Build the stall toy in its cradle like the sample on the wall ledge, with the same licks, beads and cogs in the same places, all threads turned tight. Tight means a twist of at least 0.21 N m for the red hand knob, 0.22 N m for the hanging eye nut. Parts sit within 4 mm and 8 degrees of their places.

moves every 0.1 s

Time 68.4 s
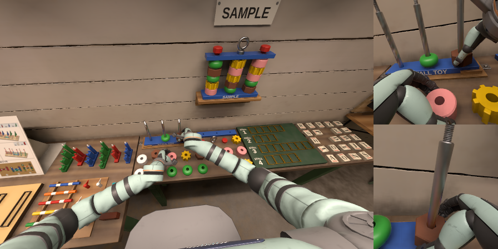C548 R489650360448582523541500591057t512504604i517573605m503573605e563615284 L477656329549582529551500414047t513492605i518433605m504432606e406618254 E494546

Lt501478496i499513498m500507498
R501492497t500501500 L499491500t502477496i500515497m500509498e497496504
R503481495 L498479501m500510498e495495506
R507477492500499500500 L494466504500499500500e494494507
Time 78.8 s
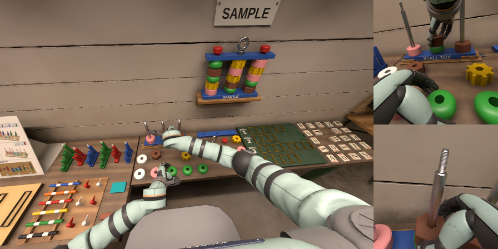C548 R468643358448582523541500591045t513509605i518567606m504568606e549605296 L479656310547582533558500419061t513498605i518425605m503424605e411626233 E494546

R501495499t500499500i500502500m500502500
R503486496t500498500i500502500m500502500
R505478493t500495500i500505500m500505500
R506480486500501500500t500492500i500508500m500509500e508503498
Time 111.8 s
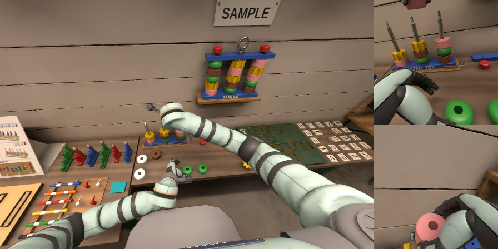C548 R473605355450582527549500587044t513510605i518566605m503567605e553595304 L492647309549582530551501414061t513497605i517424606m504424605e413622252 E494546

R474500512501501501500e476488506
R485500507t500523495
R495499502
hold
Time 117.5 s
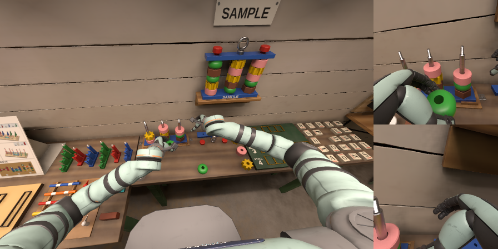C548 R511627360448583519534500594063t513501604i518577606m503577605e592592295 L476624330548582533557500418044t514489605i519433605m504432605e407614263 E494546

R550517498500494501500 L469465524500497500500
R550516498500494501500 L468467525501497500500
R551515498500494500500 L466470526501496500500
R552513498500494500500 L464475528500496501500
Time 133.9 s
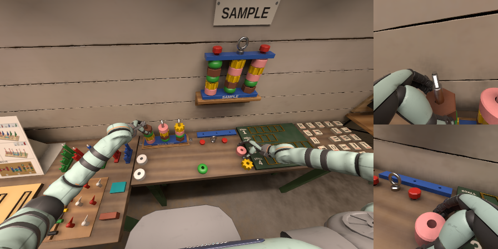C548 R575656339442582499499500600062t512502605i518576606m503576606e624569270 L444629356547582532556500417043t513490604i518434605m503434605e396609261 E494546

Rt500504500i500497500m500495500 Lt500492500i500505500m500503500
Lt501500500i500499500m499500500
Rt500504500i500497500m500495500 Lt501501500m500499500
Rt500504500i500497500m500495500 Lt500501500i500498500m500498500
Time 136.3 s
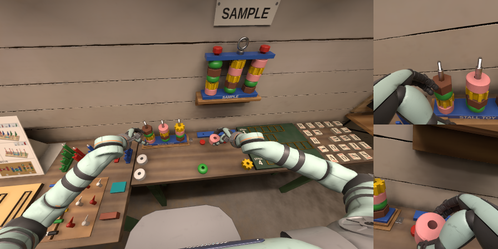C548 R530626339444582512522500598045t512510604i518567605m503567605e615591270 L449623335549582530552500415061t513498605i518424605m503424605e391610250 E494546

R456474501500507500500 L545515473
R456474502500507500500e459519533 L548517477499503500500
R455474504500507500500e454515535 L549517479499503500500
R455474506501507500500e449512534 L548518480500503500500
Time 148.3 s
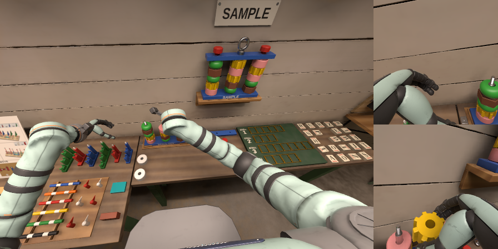C548 R479606351455582535562500578045t513508605i518568605m504561605e549606295 L416608335551582526545500411061t513497605i518424606m504424605e384607239 E494546

R462497519501511500500e455479509
R472498515501508500500
R485499509501505500500
R496499504
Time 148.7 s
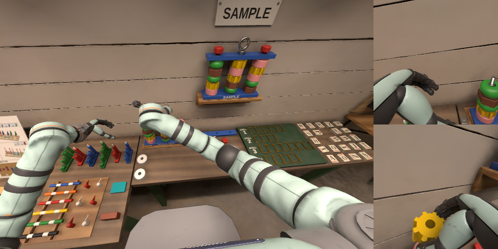C548 R468606357460582540570499571045t513508605i518568605m504561605e534598297 L416608335551582526545500411061t513497605i518424606m504424605e385607239 E494546

hold
hold
hold
hold
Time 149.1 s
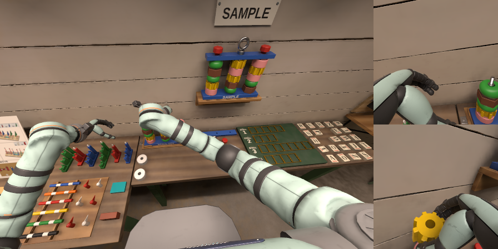C548 R468606357460582540570499571045t513508605i518568605m504561605e534598298 L416608335551582526545500411061t513497605i518424606m504424605e384607239 E494546

hold
R503499500 L502498499
hold
hold
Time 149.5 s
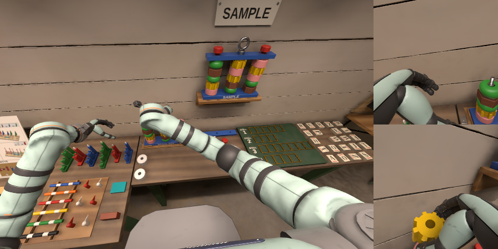C548 R468606357460582540570499571045t513508605i518568605m504561605e534598298 L416608335551582526545500411061t513497605i518424606m504424605e385607239 E494546

hold
hold
R502506499
R503513499
R503517499500499500500
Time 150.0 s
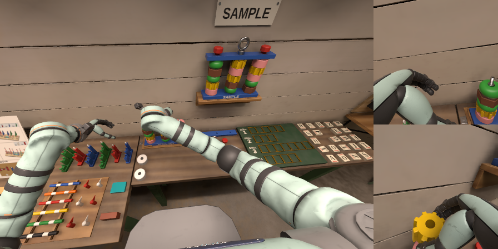C548 R469609357460582541570499571045t513508605i518568605m504561605e535599297 L416608335551582526545500411061t513497605i518424606m504424605e385607239 E494546

R502518499
R501518499e505501501
R501518499
R501516499
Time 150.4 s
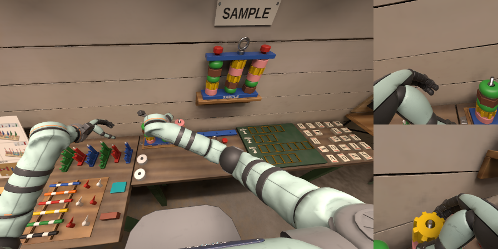C548 R468618357459582540569499572045t513508605i518568605m504561605e538600297 L416608335551582526545500411061t513497605i518424606m504424605e384607239 E494546

R501514499
R502507499
hold
hold
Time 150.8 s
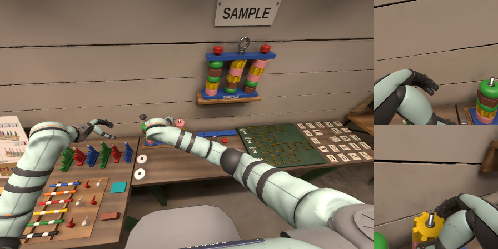C548 R469622357459582540569499572045t513508605i518568605m504561605e538601296 L416608335551582526545500411061t513497605i518424606m504424605e384607239 E494546

R501499499
Rt501518498i500489499m500494499
R501498499t500506500i500496500m500498500
R501497499t500499500i500501500m500501500
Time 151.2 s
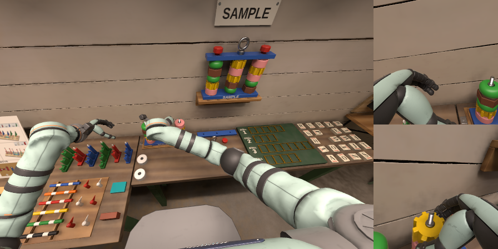C548 R469622357459582540569499572045t513507605i518569605m504562606e538601296 L416608335551582526545500411061t513497605i518424606m504424605e384607239 E494546

Rt500499500m500501500
Rt500499500i500502500m500502500
Rt500498500i500502500m500503500
Rt500495500i500506500m500508500
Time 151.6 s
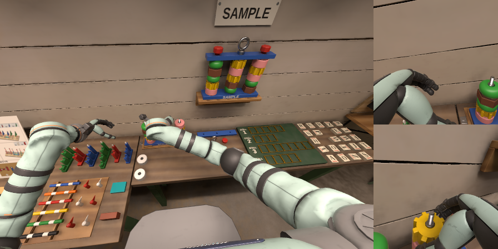C548 R469622357459582540569499572050t513505605i518571605m504564606e538601296 L416608335551582526545500411061t513497605i518424606m504424605e384607239 E494546

Rt500490500i500510500m500518499
Rt500486498i500514499m500520499
Rm500518499
Ri500508499m500510500
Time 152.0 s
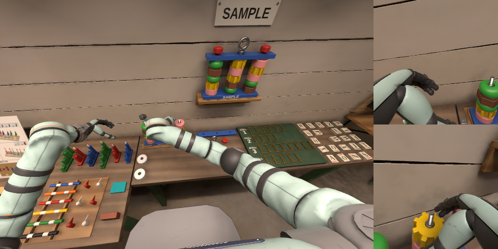C548 R469622357459582540569499572081t512492604i518585605m503585605e538601296 L416608335551582526545500411061t513497605i518424606m504424605e384607239 E494546

hold
Rt500499500
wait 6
R501498499
R501496498
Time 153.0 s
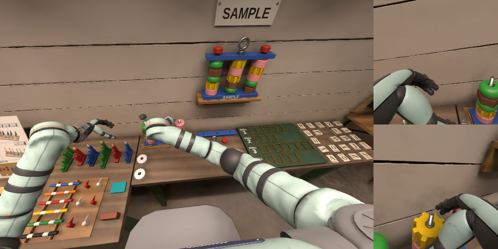C548 R469622357459582540569499572081t512490603i518589604m503590605e538601296 L416608335551582526545500411061t513497605i518424606m504424605e384607239 E494546

R502487496
R504478494e499499501
R505479495e501498502
R507485498499499499500
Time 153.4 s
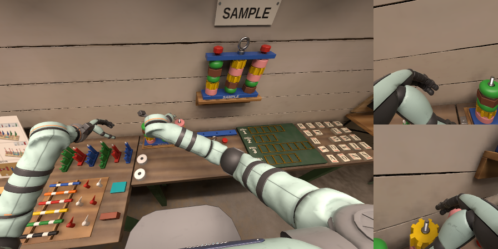C548 R470615356459582540569499572081t512490603i518589604m503590605e538601297 L416608335551582526545500411061t513497605i518424606m504424605e384607239 E494546

R513490502499495497500
R520493505498492495500
R524495507498491493500
R525498506498491493500
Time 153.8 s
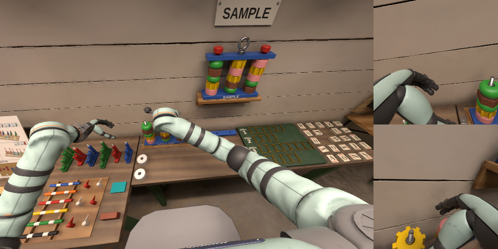C548 R477613358462586534561497579081t512490603i518589604m503590605e545601299 L416608335551582526545500411061t513497605i518424606m504424605e384607239 E494546

R524501503498491494500e526496507
R522503501498492494500e525496505
R520504499498493495500e521498502
R519506498498494496500e520499500
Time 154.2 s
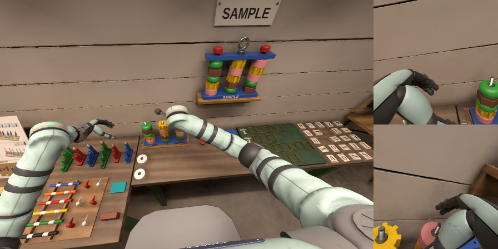C548 R486614358466590526551494586081t512490603i518589604m503590605e556600301 L416608335551582526545500411061t513497605i518424606m504424605e384607239 E494546

R522509497498493495500e525500499
R528512496498492494500e530500498
R535517494498490493500e538499495
R540520494498488492500
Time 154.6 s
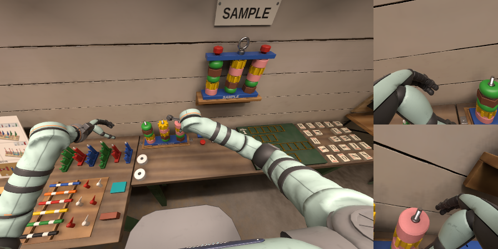C548 R498621357471594520539492592081t512490603i518589604m503590605e570600299 L416608335551582526545500411061t513497605i518424606m504424605e384607239 E494546

R544520495497488491500 L501498499500500500500
R547521497496488490500
R547520501497487491500
R547520506497487491500e539482491
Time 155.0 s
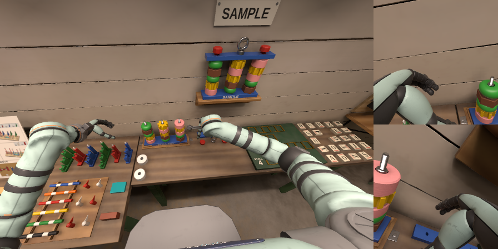C548 R518631356481598511519492598081t512490603i518589604m503590605e588596294 L416608335551582526545500411061t513497605i518424606m504424605e384607239 E494546

R546521510497488491500
R544522513497488491500
R541523514497488491500
R537523514497489492500
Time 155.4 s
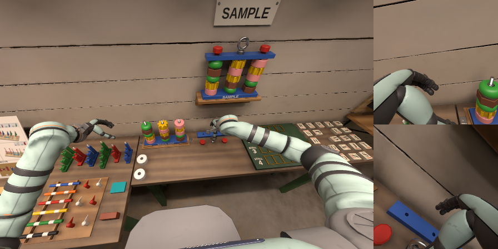C548 R537641361494600504500496600081t513490603i518589604m503590605e600589291 L416608335551582526545500411061t513497605i518424606m504424605e384607239 E494546

R529518512498492494500
R520512508499495496500
R510505504500497498500
hold
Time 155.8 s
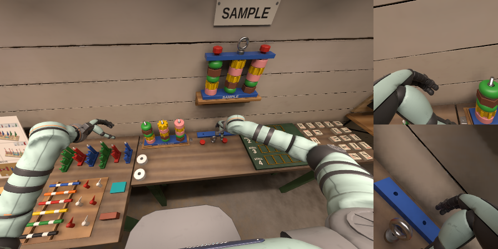C548 R547647365500600502490498600081t512490603i518589604m503590605e602588290 L416608335551582526545500411061t513497605i518424606m504424605e384607239 E494546

hold
hold
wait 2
R499499498
hold
